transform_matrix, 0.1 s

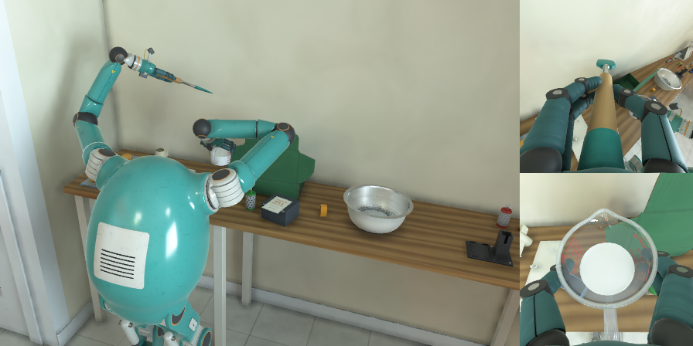R 471 -41 253, 76 2 -65, 4 -100 1, 94, tips 0 -56 146, 12 57 147, -12 54 147. L 548 215 503, 65 -61 -46, -59 -78 22, 11, tips 0 14 145, 12 -14 146, -12 -13 146. Base. Camera -1153 -737 1027, 85 27 -45, 32 -95 3
right matrix: 0.645 0.037 0.763 0.471 0.028 -0.999 0.024 -0.041 0.764 0.005 -0.645 0.253; gripper: 0.094; thumb: 0.000 -0.056 0.146; index: 0.012 0.057 0.147; middle: -0.012 0.054 0.147
left matrix: 0.487 -0.588 0.646 0.548 -0.128 -0.780 -0.613 0.215 0.864 0.216 -0.455 0.503; gripper: 0.011; thumb: 0.000 0.014 0.145; index: 0.012 -0.014 0.146; middle: -0.012 -0.013 0.146
base: 0.000 0.000 0.000

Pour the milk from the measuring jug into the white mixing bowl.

right matrix: 0.644 0.036 0.764 0.470 0.028 -0.999 0.025 -0.042 0.764 0.005 -0.645 0.255; gripper: 0.079; thumb: 0.000 -0.020 0.142; index: 0.012 0.028 0.146; middle: -0.012 0.025 0.145
left matrix: 0.486 -0.588 0.647 0.547 -0.128 -0.780 -0.613 0.215 0.865 0.215 -0.454 0.503; gripper: 0.000; thumb: 0.000 -0.017 0.126; index: 0.012 0.016 0.129; middle: -0.012 0.010 0.135
base: -0.001 -0.006 0.000
